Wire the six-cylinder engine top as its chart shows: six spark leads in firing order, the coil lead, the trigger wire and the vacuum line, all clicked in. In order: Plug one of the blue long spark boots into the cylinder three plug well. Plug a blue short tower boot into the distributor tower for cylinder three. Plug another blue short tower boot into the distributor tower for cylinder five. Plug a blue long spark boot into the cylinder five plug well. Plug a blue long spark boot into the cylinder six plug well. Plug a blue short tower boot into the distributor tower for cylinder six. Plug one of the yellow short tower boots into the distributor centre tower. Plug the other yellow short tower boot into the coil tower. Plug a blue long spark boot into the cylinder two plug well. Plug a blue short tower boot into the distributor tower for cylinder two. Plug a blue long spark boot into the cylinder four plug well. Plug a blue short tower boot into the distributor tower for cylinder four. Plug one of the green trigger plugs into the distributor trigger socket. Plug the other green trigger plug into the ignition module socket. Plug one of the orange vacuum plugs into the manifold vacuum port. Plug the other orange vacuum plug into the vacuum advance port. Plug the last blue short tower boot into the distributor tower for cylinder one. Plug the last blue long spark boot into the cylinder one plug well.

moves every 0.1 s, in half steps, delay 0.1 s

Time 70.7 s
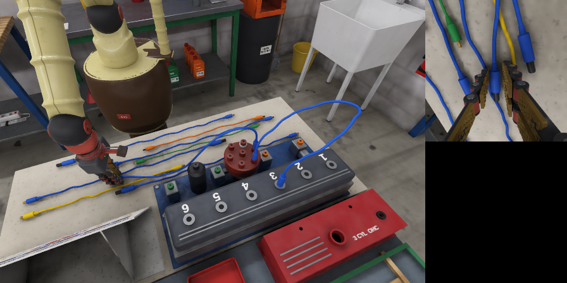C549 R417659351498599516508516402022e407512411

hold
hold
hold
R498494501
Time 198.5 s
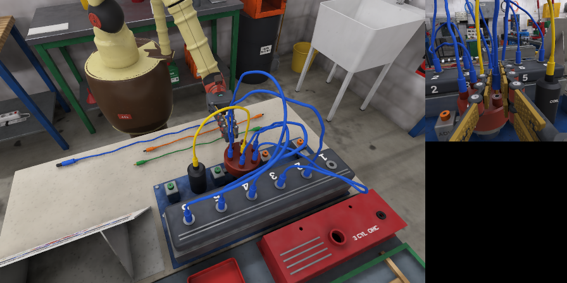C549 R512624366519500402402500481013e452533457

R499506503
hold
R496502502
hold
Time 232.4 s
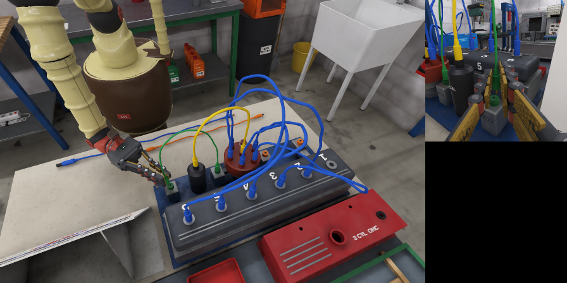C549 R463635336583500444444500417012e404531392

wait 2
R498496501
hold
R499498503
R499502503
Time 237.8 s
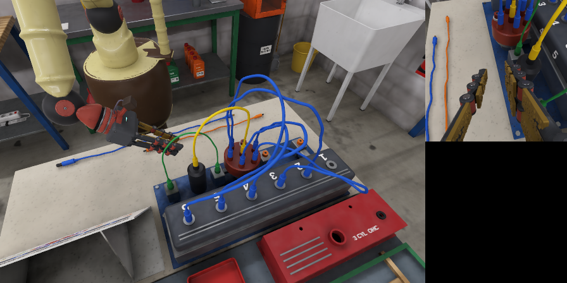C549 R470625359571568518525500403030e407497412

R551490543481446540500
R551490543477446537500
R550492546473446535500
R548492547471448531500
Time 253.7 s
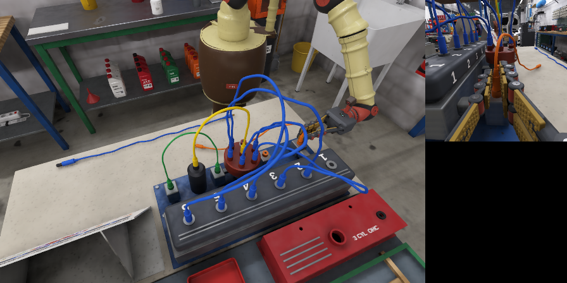C549 R577640377410498456456500590012e595559457

R496492502
R496490502
hold
hold
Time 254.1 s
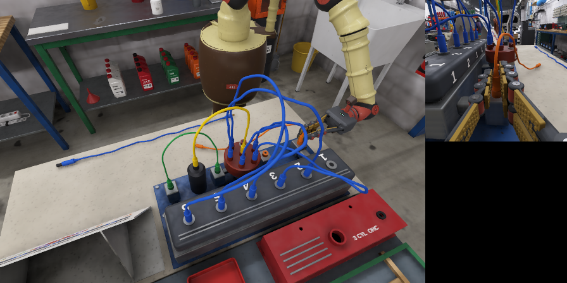C549 R577640377410500456456499590012e594557457

R497494504500500500500
hold
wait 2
R497494504500500500518
hold
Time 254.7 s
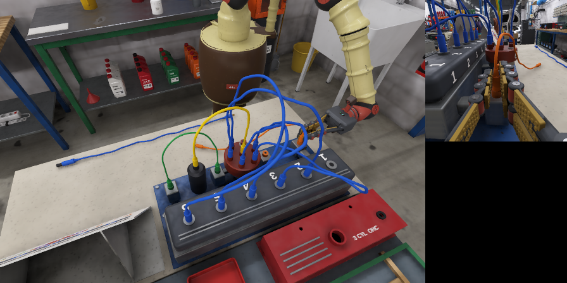C549 R577640377410500456456499590012e594556457

hold
hold
hold
hold
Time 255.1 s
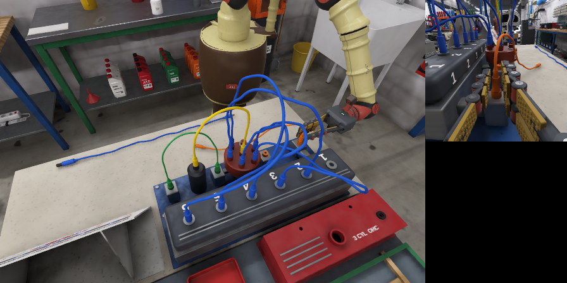C549 R577639377410500456456499590021e594556457

hold
hold
R507494508
R527488517499502498500
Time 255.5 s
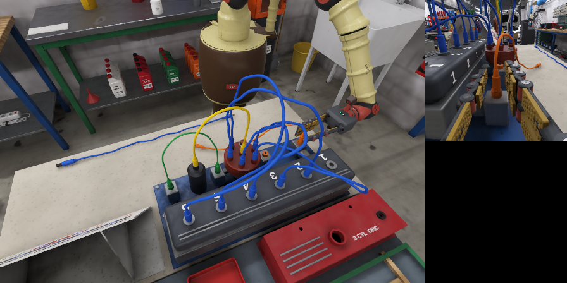C549 R577639377410500456456499590030e594556457

R545472524501508493500
R547444527507520480500
R527426529511532467500
R494430531513544457500
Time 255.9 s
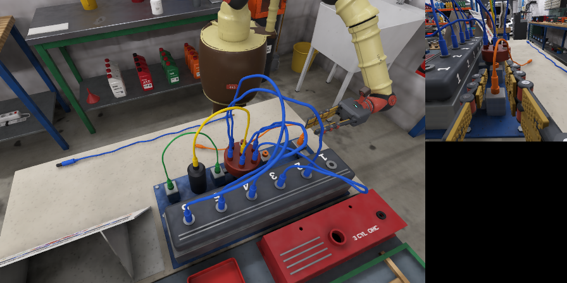C549 R585634381408507462462500593030e597553460

R461448533511550453500
R444462530507554453500
R436470533502556453500
R434474533498558454500
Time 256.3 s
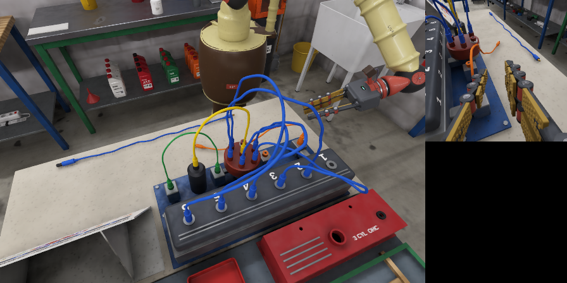C549 R578623388409542500500500600030e588536458

R430474535494558455500
R429474536490556456500
R429474536484556458500
R429476536481558460500
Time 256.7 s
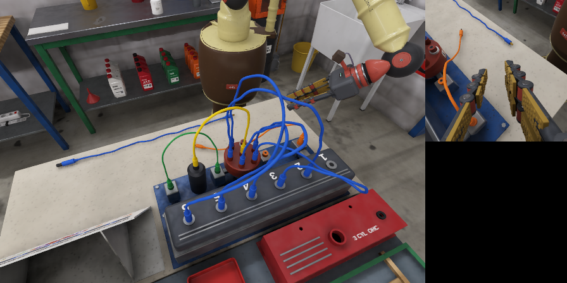C549 R564618395433569528539500592030e569520456

R428480535478558464500
R429480532476560468500
R429484529473560471500
R431486524472562477500
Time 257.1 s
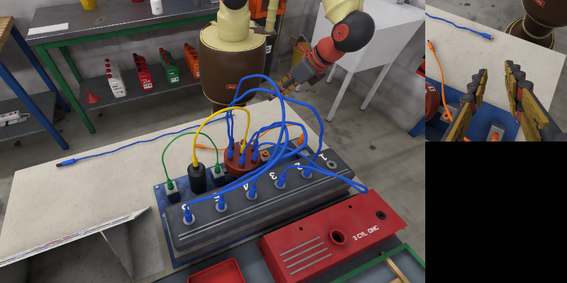C549 R550615402467587536574500567030e548502464

R433488523473562483500
R434492517475564487500
R434496513475564491500
R437498509477564495500
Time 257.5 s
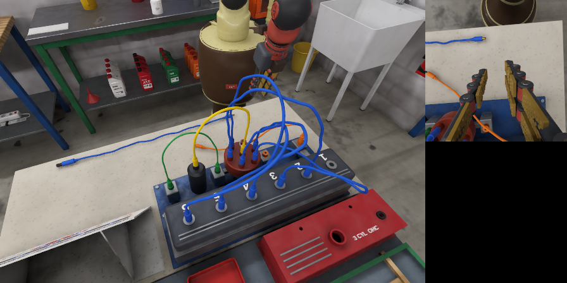C549 R536614406493596526596500527030e532491475

R438500507478566498500
R439504501482566501500
R441508496485568501500
R442510490487568505500
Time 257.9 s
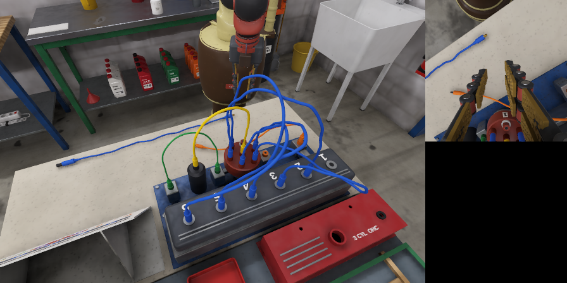C549 R523615407503599513598500478030e524486484

R445512487489568506500
R447514486493568504500
R447516481495568503500
R447518478497570504500
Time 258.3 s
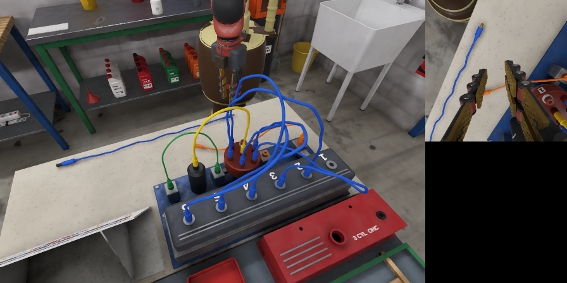C549 R512618403504600504574499433030e519486486

R447520478497570504500
R449518477497568504500
R449518477497568504500
R449526477498570505500
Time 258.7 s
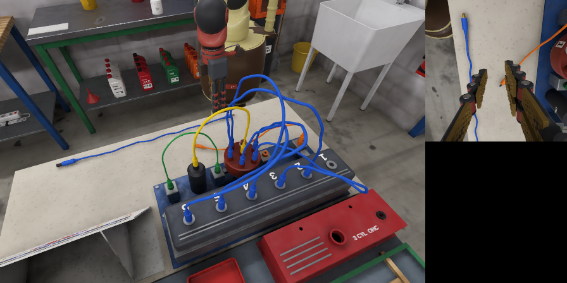C549 R501623398503600501532500405030e514489481

R452540478500566504500
R464568483499554503500
R474582489499536503500
R487576498499518503500
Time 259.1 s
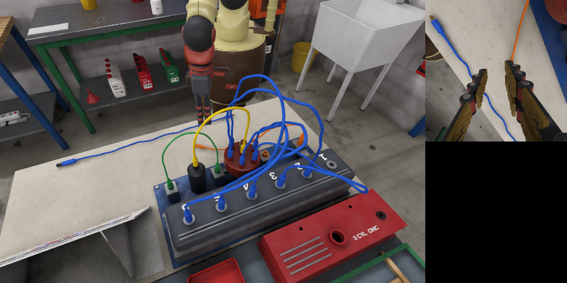C549 R492632394501600500492500400030e510495473

R498554501
R502524504
R502504504
hold
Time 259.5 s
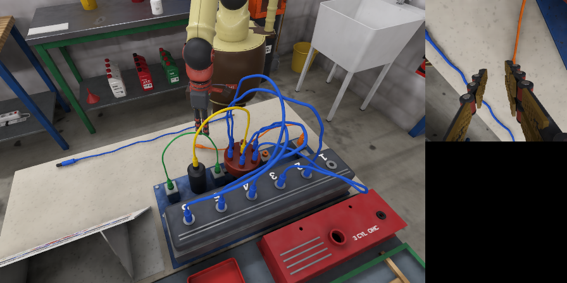C549 R491644393500600500484500401030e508502467

hold
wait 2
R503498501
hold
hold
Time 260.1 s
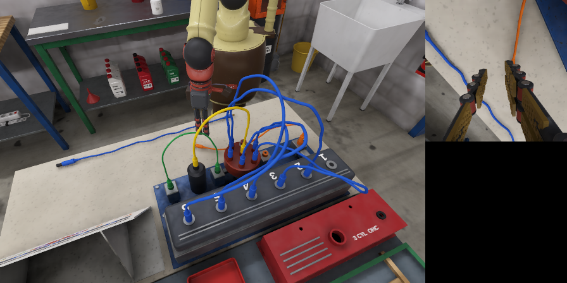C549 R491645393500600500484500401030e508502467

hold
R493496483499506498500
R488496465499514498500
R485498456500516500500
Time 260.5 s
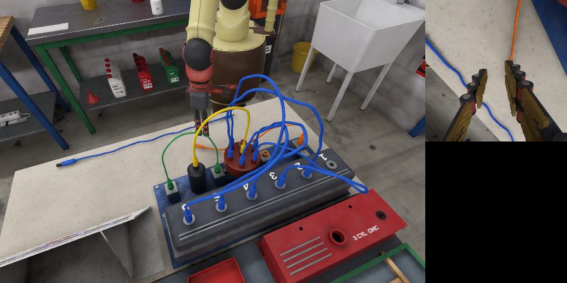C549 R490644391500600500481500402030e508502467

R486498462500514500500
R492496477498510501500
hold
hold
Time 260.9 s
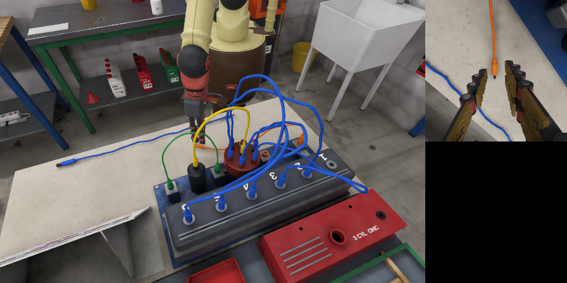C549 R488645384500600500473500404030e506506462

hold
R501506502500500500489
R500518500
R501528502500502500500
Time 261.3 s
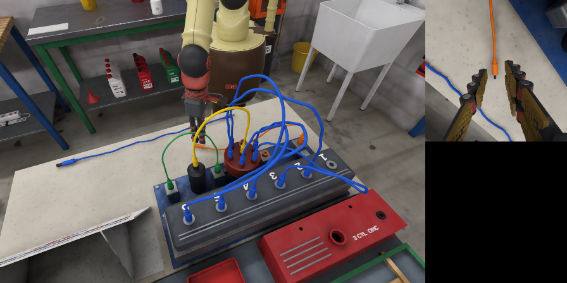C549 R488646384500600500472500404030e506506462

R501530502500504500500
R500534504500504500500
R500534504
R499532503498502501500
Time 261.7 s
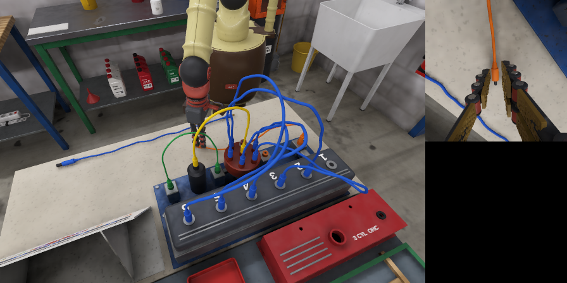C549 R488653384500600501470501405019e506510459

R500526500
R501520502
R501512502
R501504502
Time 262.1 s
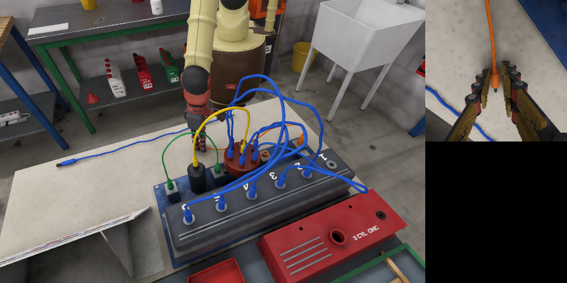C549 R488659384500600500469500405019e505514456

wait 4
R499498503500500500481
hold
hold
hold
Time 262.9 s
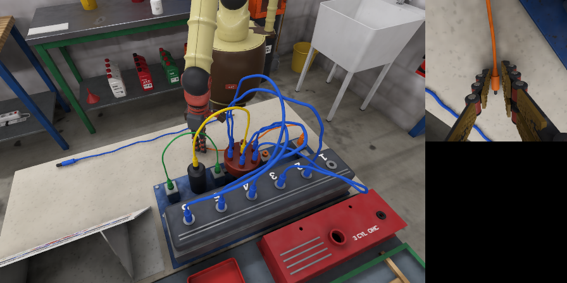C549 R488660384500600500469500405019e505514456

hold
R501496502
hold
hold
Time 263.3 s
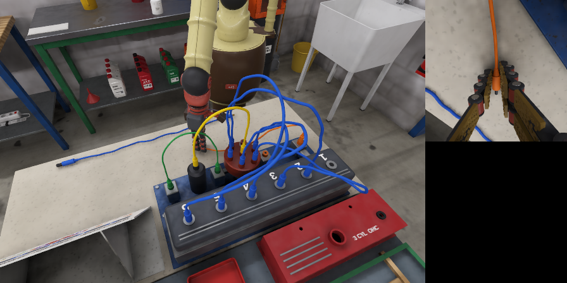C549 R488660384500600500469500405012e505514456

R501492502
R501470502498502496500
R501444502498504492500
R506420503493510479500
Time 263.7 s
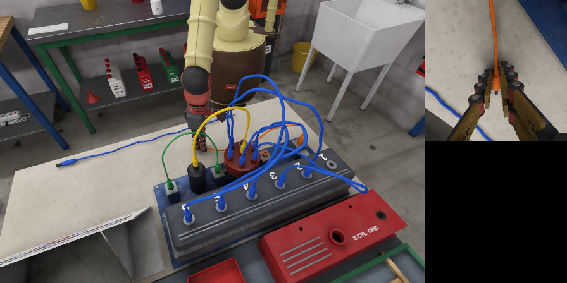C549 R488658384500600499469500405012e505513457

R513410507488518465500
R519408515484522458500
R527414524481524456500
R533418532478524455500
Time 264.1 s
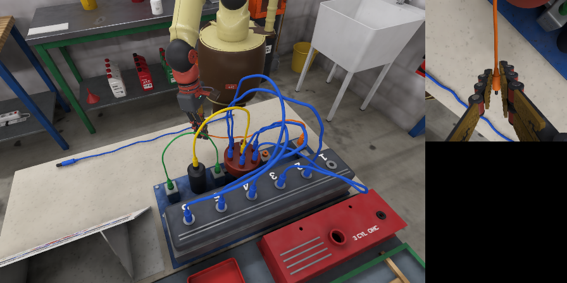C549 R491641385520598490458499409012e502503468

R536422533476524456500
R540430528474524457500
R545440521473522458500
R552452508471522459500
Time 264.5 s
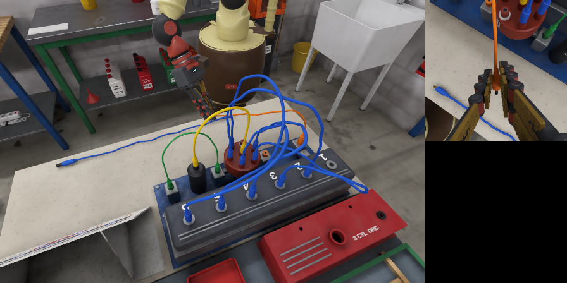C549 R497627391542586471444499417012e500494483

R557464496467524461500
R563480482466524462500
R568492470465524464500
R574506456463526465500
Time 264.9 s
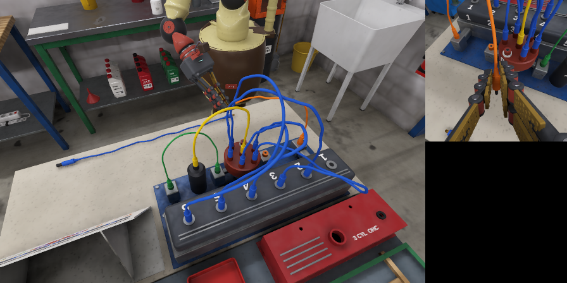C549 R511617390557560443429500429012e501495490

R578518446462526468500
R578528442460526472500
R575532441461524474500
R565542444464522476500
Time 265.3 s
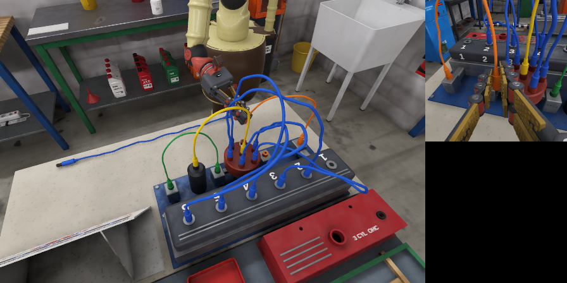C549 R526621379555529421418500443012e505508481

R555550450469520480500
R537552464477514487500
R521546475485510494500
R508528489
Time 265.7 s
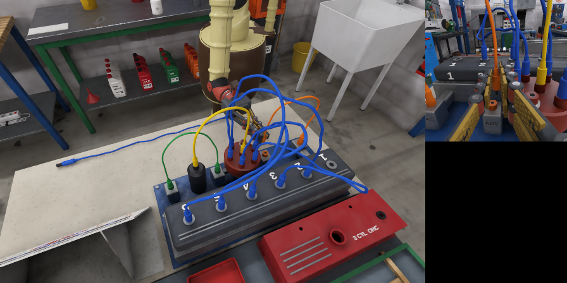C549 R538631367546503411411500454012e512530466

R502508499497502499500
hold
hold
hold
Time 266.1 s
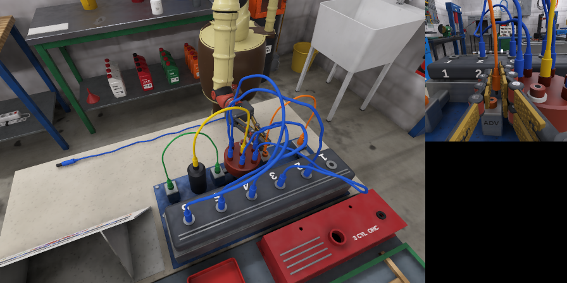C549 R539634366544500410410499456012e513535463

R504500503
R509502504
R511502508
R510500506
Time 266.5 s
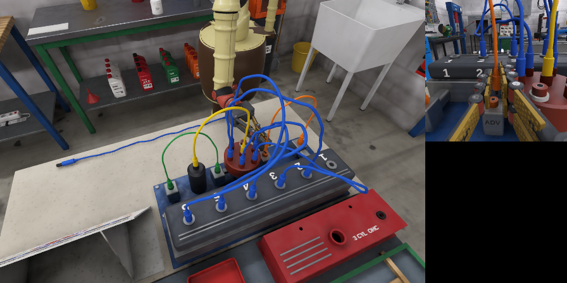C549 R540635366544500410410500456012e514535462

hold
hold
hold
hold
hold
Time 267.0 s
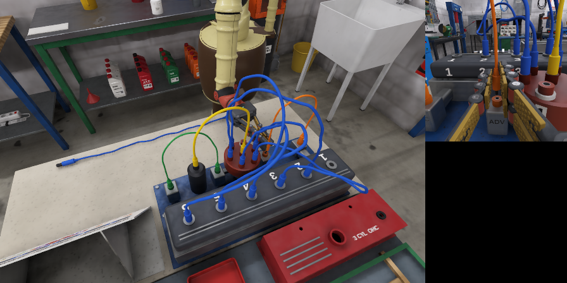C549 R541636366544500410410500456012e515536462

R497496504
hold
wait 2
R498500501
R498504501
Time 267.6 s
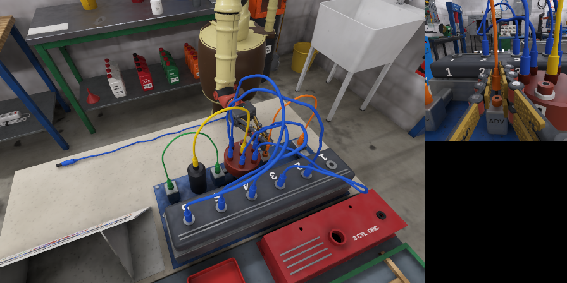C549 R541636366544500410410500456012e515536462

R498506501
R499506503
R499508503
R499506503
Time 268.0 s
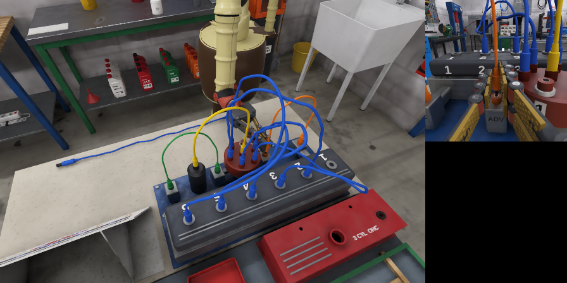C549 R541637366544500410410500456012e514537462

R499502503
hold
hold
R499506503
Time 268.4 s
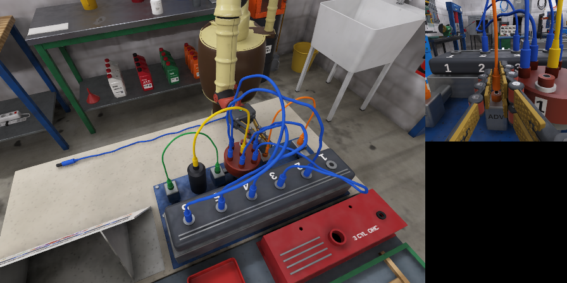C549 R541638366544500410410500456012e514538461

R499514503
R499518503
R499520503
R499520503
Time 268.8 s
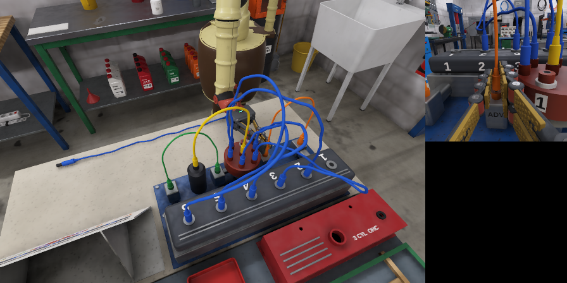C549 R541640366544499410410499456012e514540460

R499512503
R499500503
R499492503
hold
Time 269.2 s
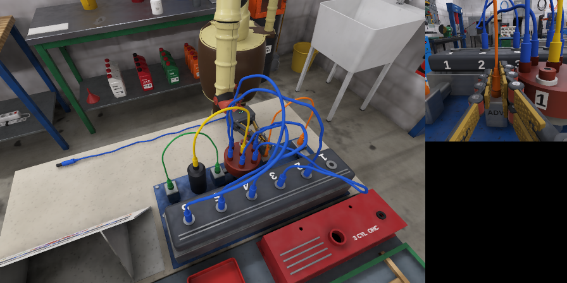C549 R541640366544499410410499456012e514541460

hold
R497492504
hold
R497492504499500498514
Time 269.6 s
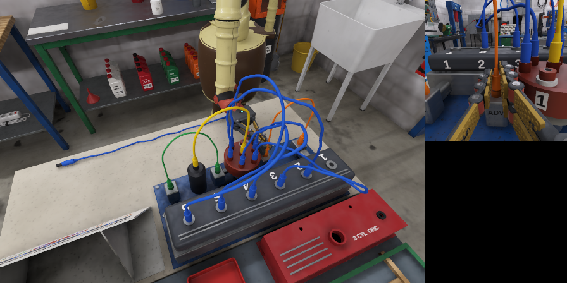C549 R541640366544501410410500456012e514540460

R497492504499500498509
hold
R499492503500500500500
R499498503
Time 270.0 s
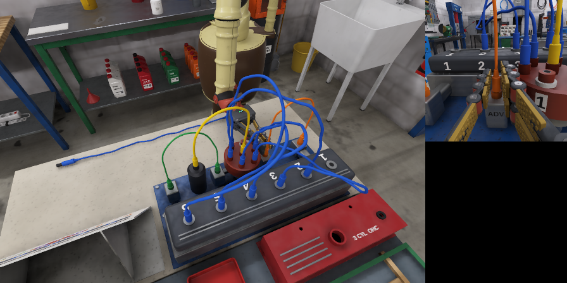C549 R541640366544500410410500456016e514539461

hold
R493496513
R482490535501498502500
R472470549509492504500
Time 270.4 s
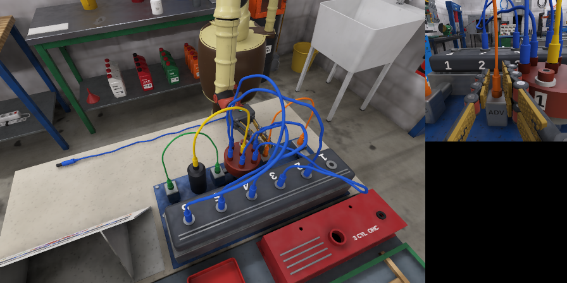C549 R541640367544500410410500456021e514539461

R469440551519480510500
R472430545528466519500
R475444538534456525500
R479466529534450529500
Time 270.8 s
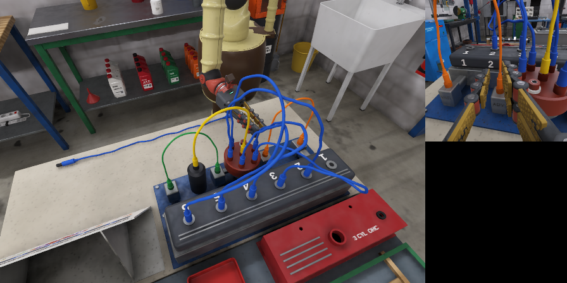C549 R535629378557518420419500442021e507522471

R480480522532446533500
R482488521529444537500
R482492521525446539500
R485492522520446541500
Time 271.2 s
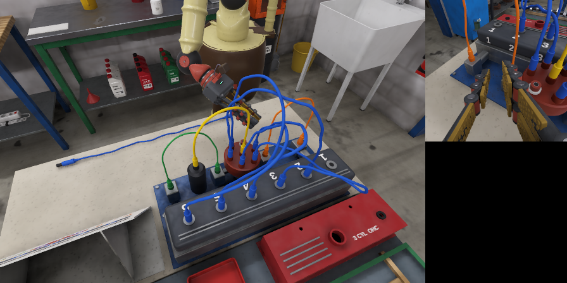C549 R531625383574548453447500415021e502508475

R487492523517446543500
R489490522512446543500
R491492521509446543500
R489494522505444543500
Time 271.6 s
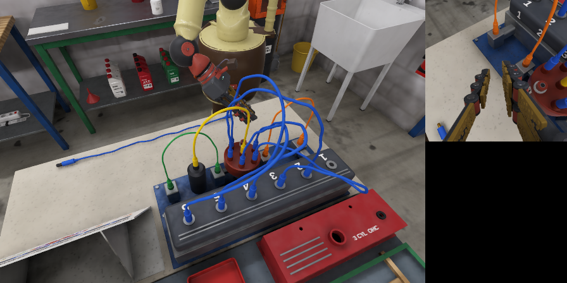C549 R529624387567573488483499401021e504503472

R490494524501442540500
R492492523495440537500
R493494524493440533500
R491496525489438531500
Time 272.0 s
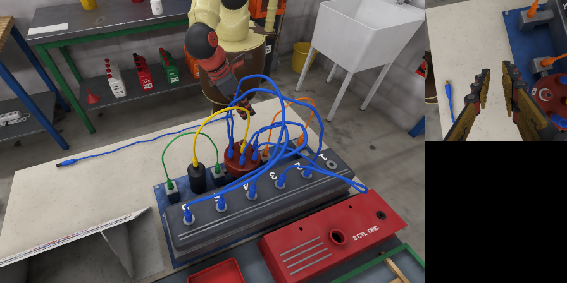C549 R526624392545589511525499403021e510501470

R491496525487436527500
R491496525487436523500
R490496528487436518500
R489498526485434515500
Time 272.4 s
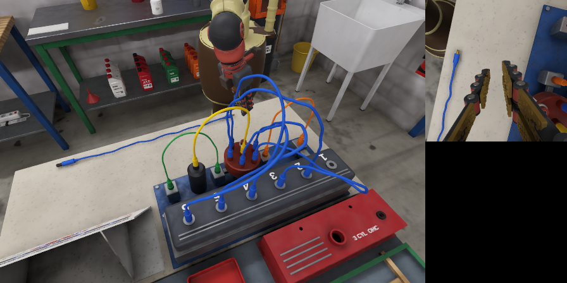C549 R525624397522596518565499424021e517498472

R489498526486434512500
R487498527487434509500
R487498527488434507500
R487498527488434504500
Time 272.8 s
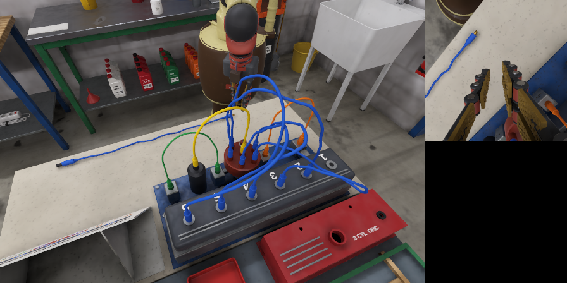C549 R523624402506599514593499464021e521494478

R489498526489434501500
R488498525489434501500
R487500525492432502500
R487500525496432500500
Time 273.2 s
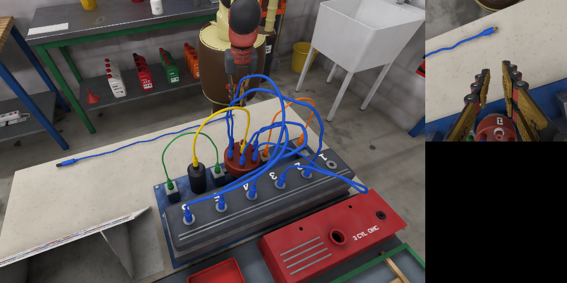C549 R520624408499600507599500512021e523491485

R486500524497432499500
R486500524497434499500
R487500525497434499500
R488500525497432499500
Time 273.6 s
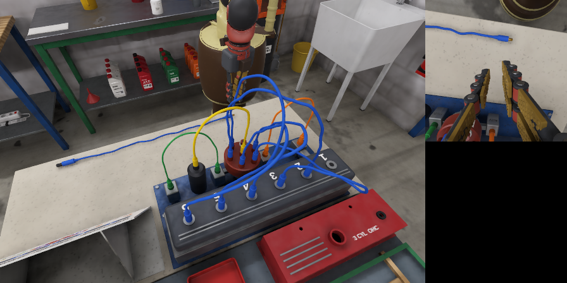C549 R518625412497600505585500553021e523489490

R488500525499432498500
R487500523499432498500
R487500525499432498500
R486500524499432498500
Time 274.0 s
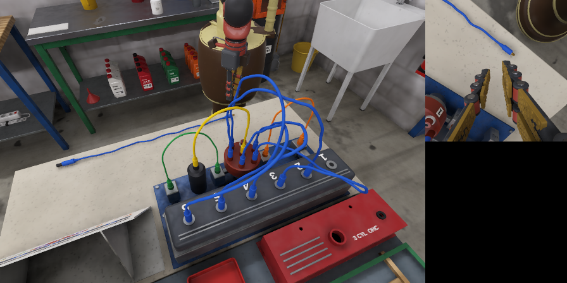C549 R516626417497600502543500590021e522487495

R487500525499432498500
R488506525499432498500
R487512523501434497500
R486532521502440499500
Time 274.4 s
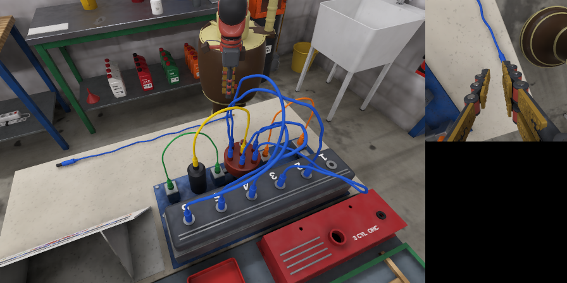C549 R514627421499600500501500600021e521486499

R489560517500452500500
R495574512500468500500
R498568505
R499546503
